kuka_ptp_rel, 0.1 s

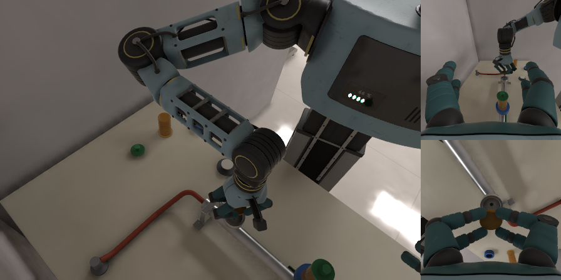R joints 55 58 -74 135 -113 92 -56, 326 -171 148, 0 0 -100, 63 -77 0, 11, tips 19 -14 109, 19 14 109, -19 15 109, -19 -14 109. L joints 16 19 1 107 -72 92 -153, 423 93 343, -9 -99 -7, -99 10 -10, 112, tips 19 66 131, 19 -66 131, -19 -66 131, -19 66 131. Torso joints 820. Base. Camera 611 -158 753, -57 -20 -80, -43 90 8

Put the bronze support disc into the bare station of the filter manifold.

R: PTP_REL {A1 -0.19, A2 0.02, A3 -0.17, A4 -0.08, A5 -0.29, A6 -0.21, A7 -0.05}
R: GRIP(0.0)
